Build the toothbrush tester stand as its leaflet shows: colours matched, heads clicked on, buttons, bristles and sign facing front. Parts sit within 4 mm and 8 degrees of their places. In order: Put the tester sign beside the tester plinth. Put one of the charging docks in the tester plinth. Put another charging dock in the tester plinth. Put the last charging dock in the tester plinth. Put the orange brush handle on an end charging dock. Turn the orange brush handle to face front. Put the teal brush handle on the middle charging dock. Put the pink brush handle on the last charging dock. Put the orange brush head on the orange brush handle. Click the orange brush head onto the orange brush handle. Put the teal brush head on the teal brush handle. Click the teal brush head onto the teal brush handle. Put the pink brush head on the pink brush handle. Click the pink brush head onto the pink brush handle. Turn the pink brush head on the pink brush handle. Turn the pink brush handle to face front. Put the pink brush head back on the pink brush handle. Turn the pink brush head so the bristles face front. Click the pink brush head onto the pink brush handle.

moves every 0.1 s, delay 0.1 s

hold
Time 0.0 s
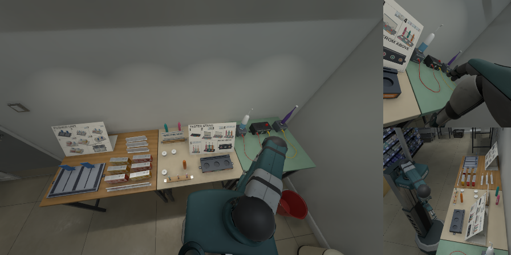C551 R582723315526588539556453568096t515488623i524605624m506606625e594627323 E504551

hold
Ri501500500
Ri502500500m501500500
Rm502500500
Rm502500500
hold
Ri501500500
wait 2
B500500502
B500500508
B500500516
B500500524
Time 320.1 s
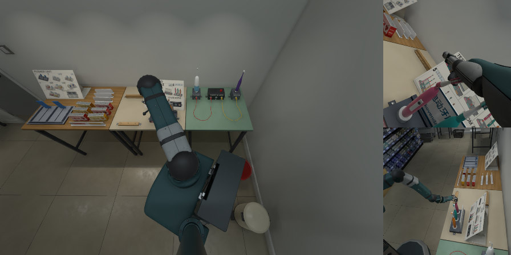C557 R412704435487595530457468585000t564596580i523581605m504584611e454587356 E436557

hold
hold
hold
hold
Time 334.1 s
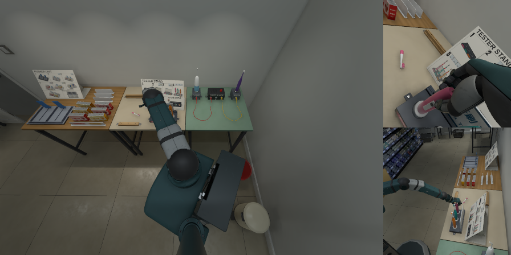C557 R405717443492600497466500594021t515527624i524561625m507564626e452608359 E436557

Rt500497500i500503500m500503500
Rt500495500i500506500m500505500
Rt500488500i500514500m500513499
R500500500t500493500m500510499
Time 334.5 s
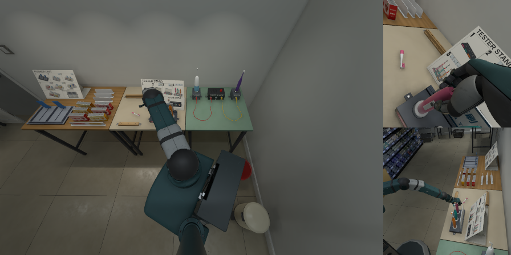C557 R405718443492600497466500594027t515524624i524564625m507567626e452608359 E436557

hold
Rm500501500
hold
hold
hold
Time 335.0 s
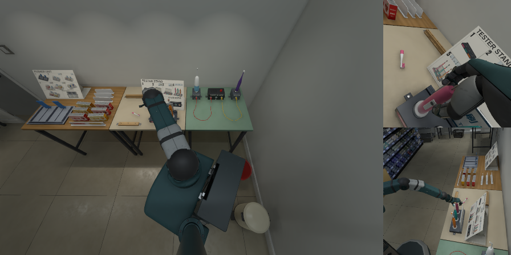C557 R405718443492600497466500594044t515517624i524576625m507576625e452608359 E436557

R500489500
R500477500
R500469500
R500467500499501500500t500506500i500495500m500495500
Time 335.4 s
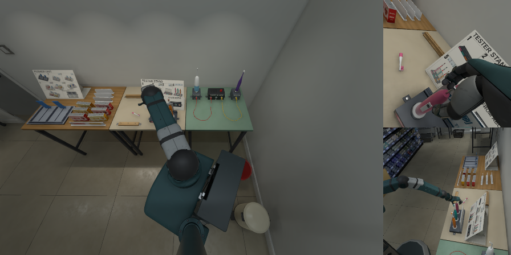C557 R405711443492600498466500594044t515517624i524577625m507576625e452603359 E436557

R500471500498504503500
R501478500498508506500i500495500m500495500
R502484500498512508500t500501500i500499500m500499500
R502488500498514510500t500505499i499498499m500498499
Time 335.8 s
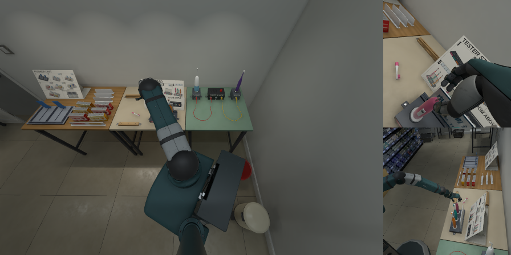C557 R405700443485599497474500597034t515523624i524571625m507571625e453593358 E436557

R502490500498514511500t500501500i500499500m500499500
R502490500498514511500t500504500i500497500m500498500
R502491499499513511500t500503500i500498500m500498500
R502491499500513512500t500501500i499500500m500499500
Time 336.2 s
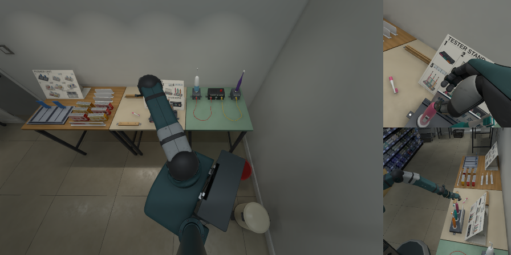C557 R405695444468595499496500600029t515525624i524570625m507570625e455587357 E436557

R502491499500513513500t500498500i500500501
R502491499501512513500
R502492498502511513500
R502492499503511514500i500500499
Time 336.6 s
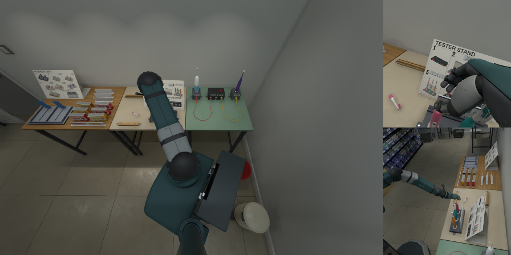C557 R406691443451587507515500599030t515525624i524569626m507569625e456583356 E436557

R502493499503511515500i500500499
R502493498503510515500
R502494498504508513500
R501495499504506512500
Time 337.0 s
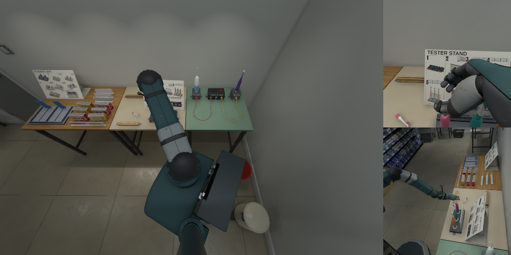C557 R406687443435573520530500595030t515524624i524569625m507569625e456581355 E436557

R501496499503505510500
R501498499503503507500
hold
R500500500500500501500
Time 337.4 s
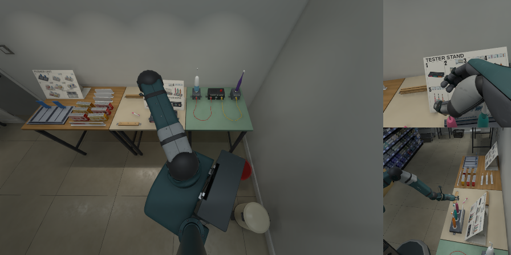C557 R406685443428563528536500593030t515524624i524569625m507569625e456581355 E436557

hold
R500500500500500500500
hold
Rt500496501i500505502m499497498
Rt500488502i497517503m499484487
Rt500476501i496525501m499477470
Rt500473499i495528497m500480460
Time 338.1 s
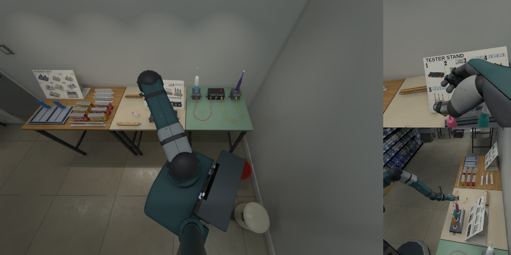C557 R406685443428563528536500593034t515520625i523576627m506564621e456582355 E436557

Rt501478498i495518497m501491465
Ri495509498m501497483
Rt500492499i497504499m500498493
Rt499495499i498503499m500499496
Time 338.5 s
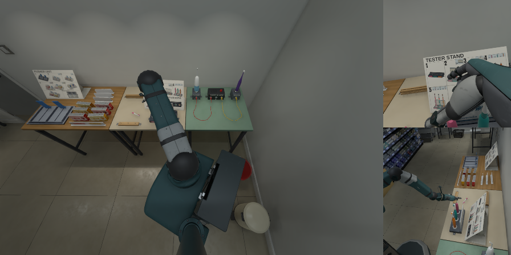C557 R406685443428563528536500593066t516493624i517603625m506544579e456582355 E436557

Rm500500496
B501500500
B506500500
B515500500
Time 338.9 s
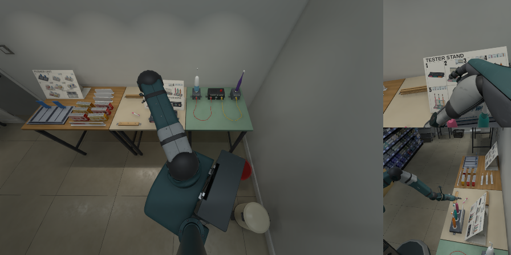C557 R406685443428563528536500593071t515488623i515606624m506543575e456582356 E436557

B526500500
B535500500
B543500501
B551500501
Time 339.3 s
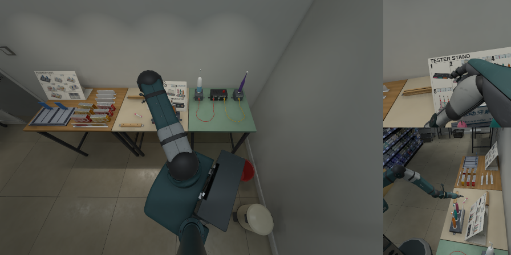C557 R406685443428563528536500593072t515488623i515606624m506544575e456582356 E436557

B557500500
B561500500
B565500500
B566500500
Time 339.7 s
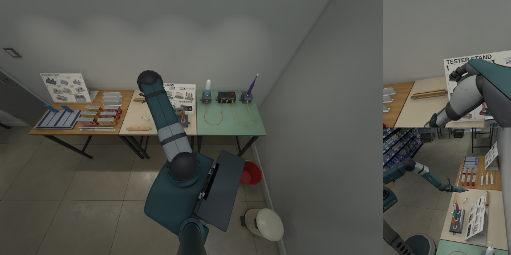C557 R406685443428563528536500593072t515488623i515606624m506543575e456582356 E436557

B567500500
B567500500
B565500500
B561500500
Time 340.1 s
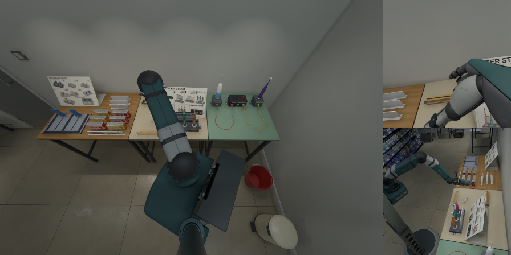C557 R406685443428563528536500593072t515488623i515606624m506544575e456582356 E436557

B555500500
B548500500
B541500500
B533500500
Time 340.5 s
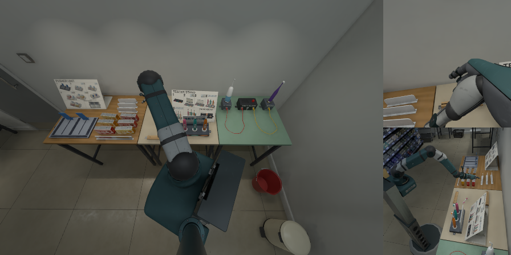C557 R406685443428563528536500593072t515488623i515606624m506544575e457582355 E436557

B524500500
B513500501
hold
hold
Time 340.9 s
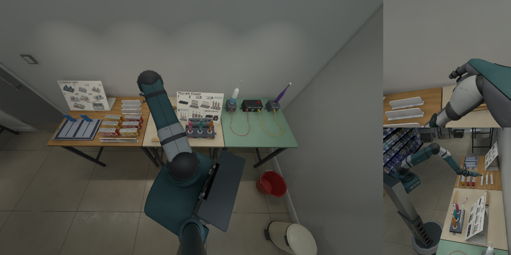C557 R406685443428563528536500593072t515488623i515606624m506544575e457582355 E436557

hold
R499500500
hold
hold
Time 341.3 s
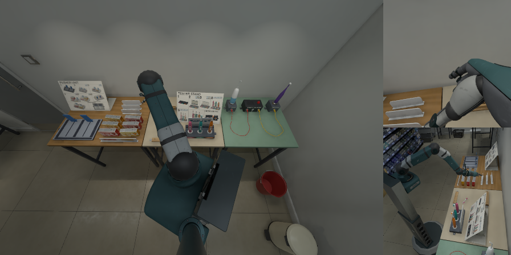C557 R406685443428563528536500593072t515488623i515606624m506543575e456582355 E436557

hold
R506508496t500513502i500493502
R511518491500501500500t500516502i500488502
R517527486500502500500t500515501i500487501
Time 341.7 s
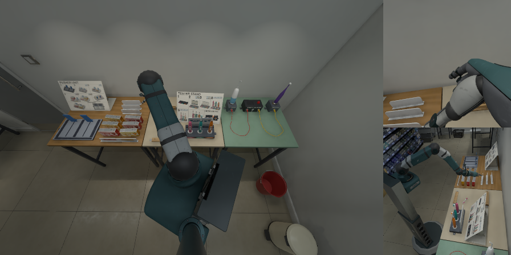C557 R407686442428563528536500593069t515490624i515605624m506544575e456582356 E436557

R522533483500502500500t500510500i500488500
R524537481500503500500t500509500i500489500
R525538480500503500500t500511500i500488500
R525539480500503500500t500511500i500488500
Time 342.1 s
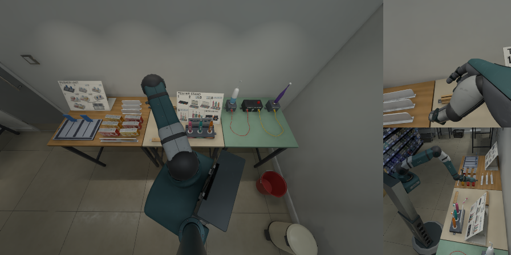C557 R416700435429563530539500592044t515507625i515588625m506544575e458589359 E436557

R525539480500503500500t500509500i500489500
R525538480500503500500t500508500i500489500
R525538481500503500500t500508500i500495500
R525538481500503500500t500503500i500495500
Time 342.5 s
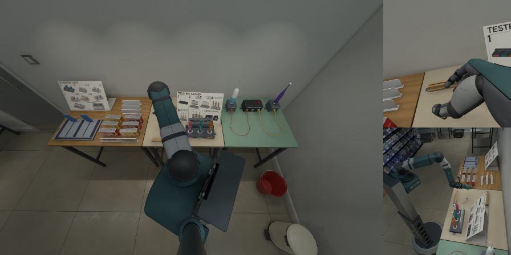C557 R427717426430563533543500590025t515519625i515574626m506543574e460601362 E436557

R526538480500504500500t500500499i500498499
R526538480500504500500t500504499i500493499m500500498
R525538481500504500500t500502500i499499500m500501500
R523535482500504500500t500502500m500500501
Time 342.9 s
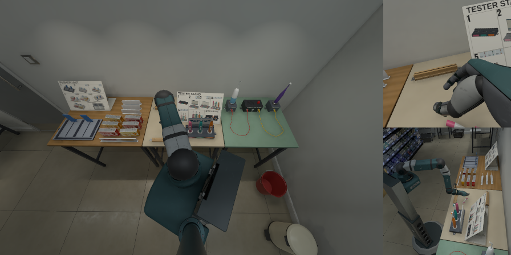C557 R438734418432563537548500588019t515523624i516569625m506543574e464616364 E436557

R520530484500503500500i500502500m500500501
R516523488500503500500i500501500
R512516492
R506508496
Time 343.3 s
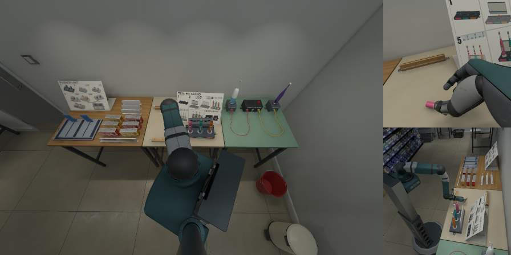C557 R446747411433563540552500586017t515525624i515569625m506543574e469629363 E436557

hold
hold
R495505502502500502500
R490510504503500504500
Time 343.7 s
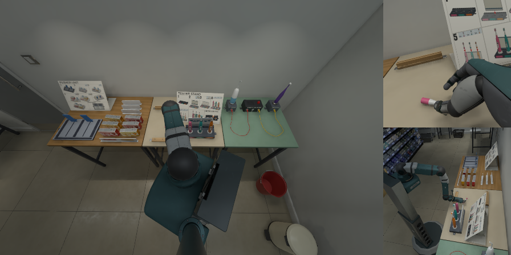C557 R448749410434563541552500585017t515525624i515569625m506543574e469631363 E436557

R488511505502499503500
R489509506502499502500
R490508506501499502500
R491508505500499501500
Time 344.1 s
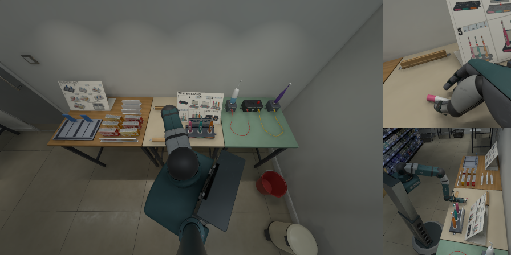C557 R443754412431558542552499586017t515525624i515569625m506543574e468638361 E436557

R491508505500499500500
R492507505500499500500
hold
R499501501
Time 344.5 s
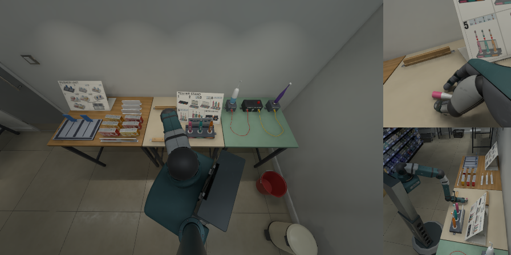C557 R439757415429558541550500587017t515525624i515569625m506543574e466642359 E436557

R500500500
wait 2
R500501500
R500503500
hold
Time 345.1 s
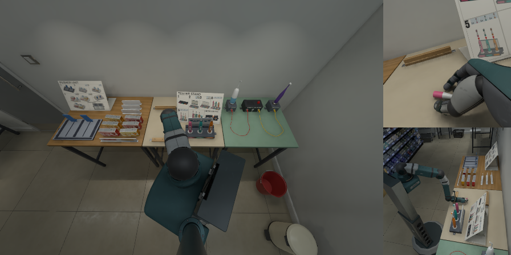C557 R439757415429558541550500587017t515525624i515569625m506543574e466642358 E436557

hold
R500501500
R500500500t499505500i500495500
hold
Ri500495500
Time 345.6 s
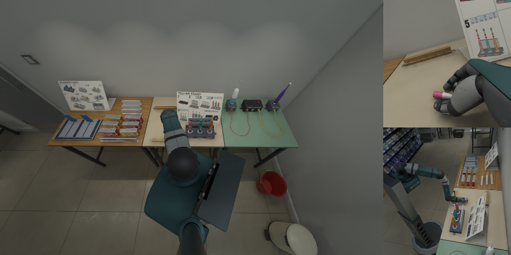C557 R439758415429558541550500587014t516526624i515568625m506543574e466642358 E436557

Rt499505500i500495500
Ri500495500
Rt499504500i500495500
Rt499505500i500494500
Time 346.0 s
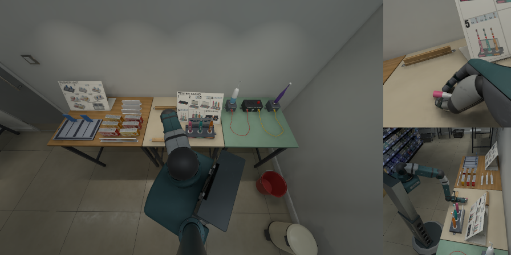C557 R439758415429558541550500587006t516531625i516562626m506543574e466642358 E436557

Rt499505500i500494500
Rt499503500
Rt500504498i501495498m500500499
Rt500507497i501493497m500500497
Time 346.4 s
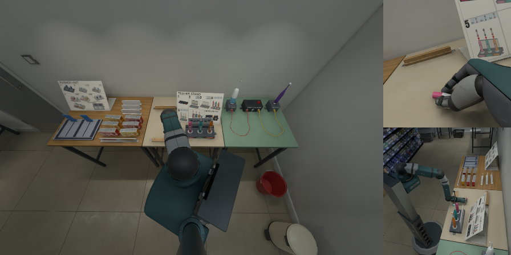C557 R439757415429558541550500587003t516533625i516558626m506543574e466642359 E436557

Rt500506498i501495498
Rt499504499i500497499m500500497
Rm500500497
Rm500500497
R500499500
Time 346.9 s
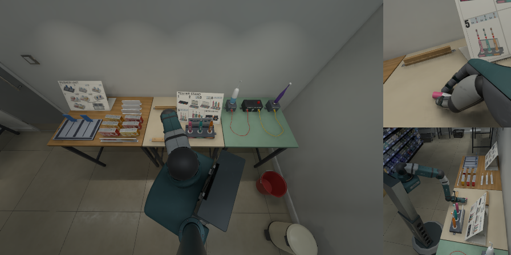C557 R439758415429558541550500587002t516533624i516558626m506544570e466642358 E436557

R500494500
R500488500
R499483500
R499482500
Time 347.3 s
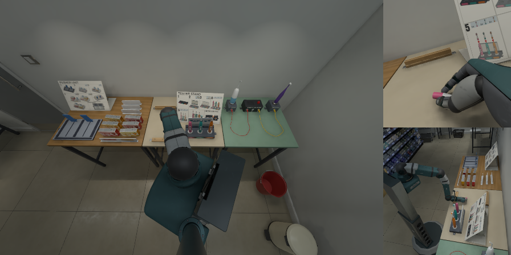C557 R439754415429558541550500587002t515533624i516558626m506544569e466640359 E436557

R499484500
R499488500t501504499
R499493500
hold
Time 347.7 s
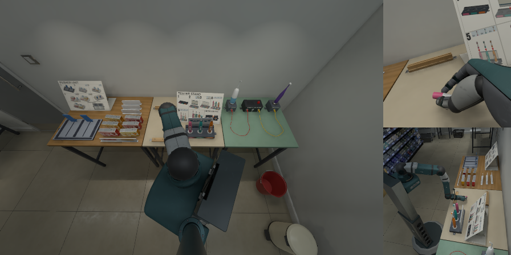C557 R439748415429558541550500587002t515533624i516558626m506544569e465633361 E436557

R500500500
hold
R500499500500500499500
R503496499498499496500
R506492499496498492500
